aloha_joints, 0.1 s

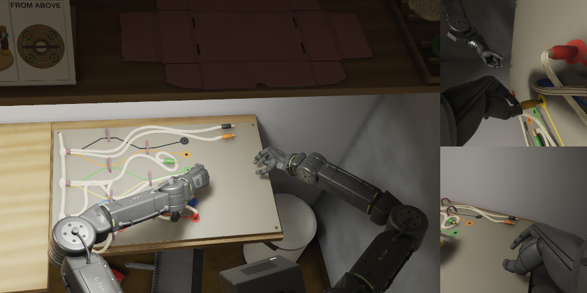R joints 89 65 -103 97 82 -26 56, 591 -255 52, 8 57 -82, 99 -14 0, 13, tips 13 21 104, 13 57 105, 5 36 62, -8 34 56, -18 33 50. L joints 90 23 -106 96 38 -29 3, 595 -52 59, 72 -1 -69, -1 100 -3, 0, tips 13 -32 106, 14 -47 106, 5 -37 56, -9 -35 49, -18 -34 45. Torso joints 689. Base. Camera -134 275 1385, 50 -27 -82, -28 -95 14
[1.579, 0.410, -1.858, 1.676, 0.658, -0.499, 0.057, 0.00, 0.013, -0.032, 0.106, 0.014, -0.047, 0.106, 0.005, -0.037, 0.056, -0.009, -0.035, 0.049, -0.018, -0.034, 0.045, 1.545, 1.141, -1.806, 1.701, 1.427, -0.459, 0.984, 0.16, 0.013, 0.021, 0.104, 0.013, 0.057, 0.105, 0.005, 0.036, 0.062, -0.008, 0.034, 0.056, -0.018, 0.033, 0.050, 0.689, 0.000, 0.000, 0.000]

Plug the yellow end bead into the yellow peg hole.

[1.549, 0.412, -1.848, 1.672, 0.623, -0.496, 0.066, 0.00, 0.014, -0.044, 0.102, 0.016, -0.035, 0.102, 0.005, -0.037, 0.055, -0.009, -0.036, 0.049, -0.018, -0.034, 0.045, 1.545, 1.142, -1.806, 1.701, 1.428, -0.459, 0.984, 0.16, 0.013, 0.021, 0.104, 0.012, 0.058, 0.105, 0.005, 0.037, 0.062, -0.008, 0.034, 0.055, -0.018, 0.033, 0.049, 0.689, 0.000, 0.000, 0.000]
